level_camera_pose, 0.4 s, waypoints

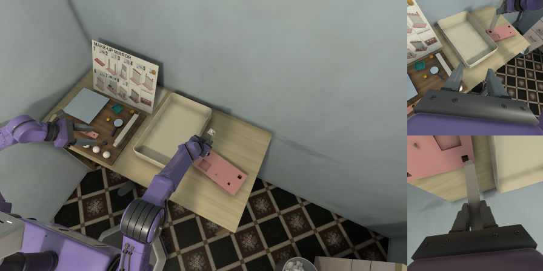R 59 949 440, 39 73 56, -79 -5 61, 27. L -411 809 391, 66 71 25, 35 0 -94, 52. Base. Camera 1935, 4 89 45, 100 -4 0
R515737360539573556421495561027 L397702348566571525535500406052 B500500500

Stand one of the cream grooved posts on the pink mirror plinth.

R516742360542571556420500561017
